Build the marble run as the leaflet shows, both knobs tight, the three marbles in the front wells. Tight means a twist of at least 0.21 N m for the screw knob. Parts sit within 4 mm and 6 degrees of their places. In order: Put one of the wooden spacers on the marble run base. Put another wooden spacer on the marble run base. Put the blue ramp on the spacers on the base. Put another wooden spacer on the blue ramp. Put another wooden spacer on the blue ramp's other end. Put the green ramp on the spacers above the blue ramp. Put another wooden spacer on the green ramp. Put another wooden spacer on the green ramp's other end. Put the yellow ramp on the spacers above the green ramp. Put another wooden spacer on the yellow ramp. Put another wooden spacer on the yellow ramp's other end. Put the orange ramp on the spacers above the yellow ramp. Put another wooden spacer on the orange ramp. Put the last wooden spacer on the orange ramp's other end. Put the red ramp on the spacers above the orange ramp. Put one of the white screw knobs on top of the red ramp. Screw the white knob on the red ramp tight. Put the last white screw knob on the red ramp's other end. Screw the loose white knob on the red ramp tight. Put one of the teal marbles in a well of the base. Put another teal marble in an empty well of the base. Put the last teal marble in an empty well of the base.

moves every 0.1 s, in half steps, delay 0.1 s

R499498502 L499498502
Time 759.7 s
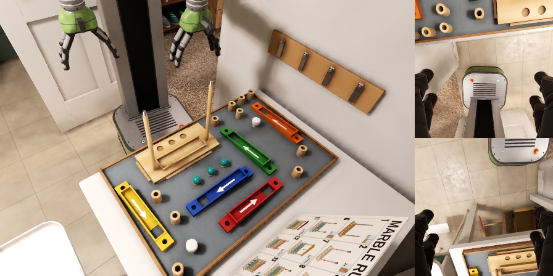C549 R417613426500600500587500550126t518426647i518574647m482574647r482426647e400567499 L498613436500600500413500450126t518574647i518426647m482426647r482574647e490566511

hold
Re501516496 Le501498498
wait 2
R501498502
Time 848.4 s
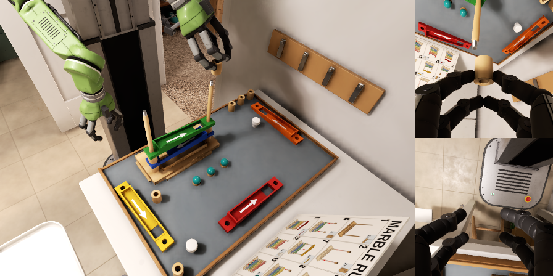C549 R427656390493600506568500574044t518470647i518530647m482530647r482470647e380560433 L513588391560577476537500593019t518517646i518482646m482494642r482507642e499572472

L497506495
hold
hold
hold
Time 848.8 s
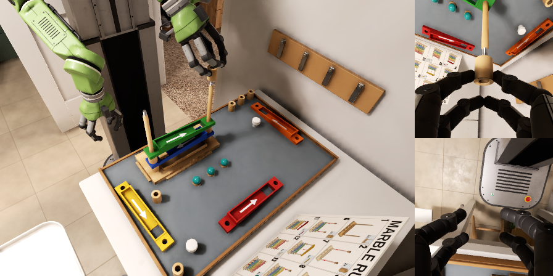C549 R427655390493600506568500574044t518470647i518530647m482530647r482470647e380560433 L511590389560576476538500593019t518517646i518482646m482494642r482507642e498573470

hold
L500502500
L500504500501500502500
L502506501503500503500
L502508501
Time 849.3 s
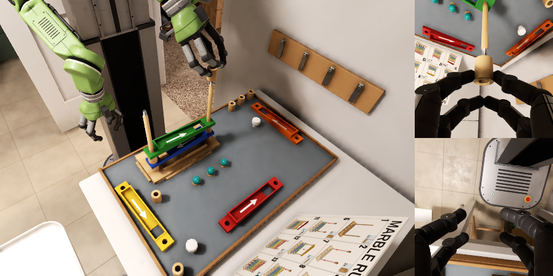C549 R427656390493600506568500574044t518470647i518530647m482530647r482470647e380560433 L511591389559577476538500593019t518517646i518482646m482494642r482507642e498573470

L502510501
L500512500
L500512500
L500508500
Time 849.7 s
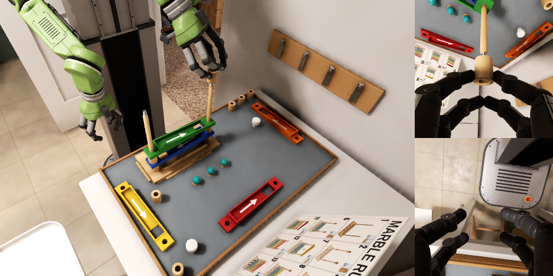C549 R427655390493600506568500574044t518470647i518530647m482530647r482470647e380560433 L512593389559578477537499593019t518517646i518482646m482494642r482507642e498573470

hold
hold
L500518500
L500540500
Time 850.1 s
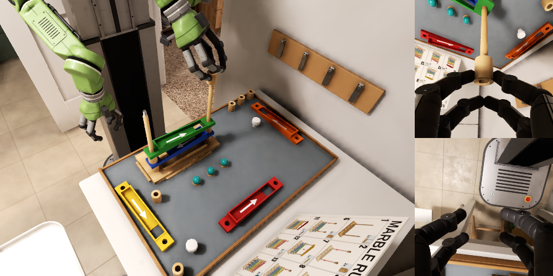C549 R427656390493600506568500574044t518470647i518530647m482530647r482470647e380560433 L512594389559578477538499593019t518517646i518482646m482494642r482507642e498573471

L502558501
L502570501
L500582500
L500588500
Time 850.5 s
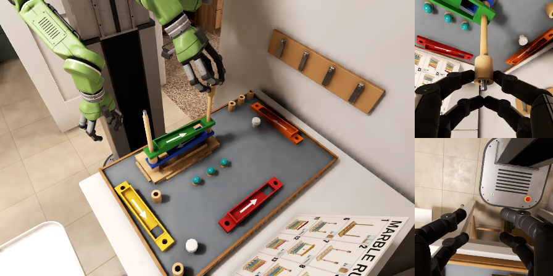C549 R427655390493600506568500574044t518470647i518530647m482530647r482470647e380560433 L512606389559578477537499593019t518517646i518482646m482494642r482507642e499575474

L500586500
L499580502
L499564502
L499546502t500491497i500513496m500503499r500497499
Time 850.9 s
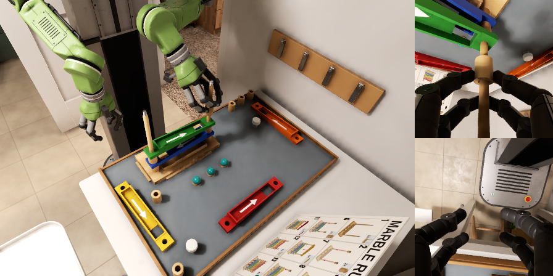C549 R427655390493600506568500574044t518470647i518530647m482530647r482470647e380560433 L512624389559577477537499593019t518517646i518482646m482494642r482507642e500578475

L500524500t500497499i500504499m500501500r500499500
Lt500501500i500499500m500499500r500501500
L502500501500500500500t500501500i500499500m500499500r500501500
Lt500502500i500498500m500498500r500502500
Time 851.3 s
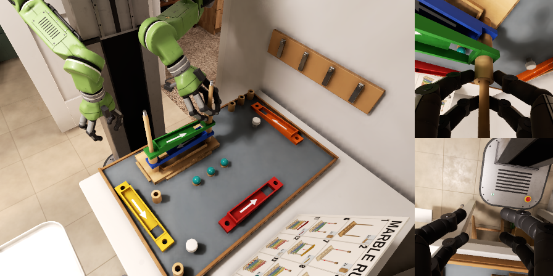C549 R427655390493600506568500574044t518470647i518530647m482530647r482470647e380560433 L512630389559578477538499593021t518518646i518481647m482493643r482508642e500579476

Lt500502500i500498500m500497500r500503500
L500500500t500506500i500495500m500491501r500508501
Lt500507500i500494500m500485503r500514503
Lm500486503r500514503
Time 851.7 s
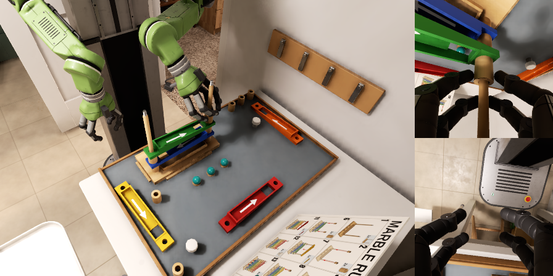C549 R427656390493600506568500574044t518470647i518530647m482530647r482470647e380561433 L512630389559577477537499593027t518522647i518478647m482490643r482511643e500579476

Lm500489503r500511503
hold
Li500499500m500496501r500503501
hold
